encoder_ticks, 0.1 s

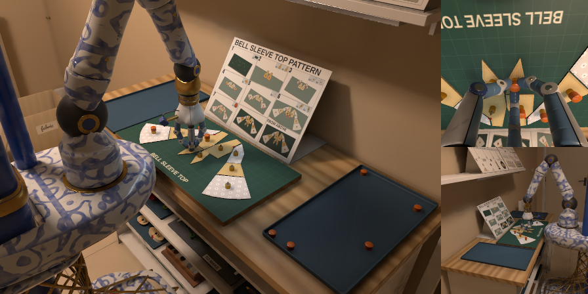R joints 10 20 14 136 -12 25 -43, 375 19 43, 1 0 -100, 53 85 0, 11, tips 0 -13 145, 13 7 145, -11 6 145. Torso joints 508. Base. Camera -207 -798 693, 54 63 -55, 76 -65 0
2157,2277,2212,3595,1909,2329,1562,11,0,-13,145,13,7,145,-11,6,145,508,0,0,2048

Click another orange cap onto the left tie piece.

2161,2272,2215,3596,1913,2335,1556,0,0,1,138,-6,-3,134,7,-1,134,508,0,0,2048
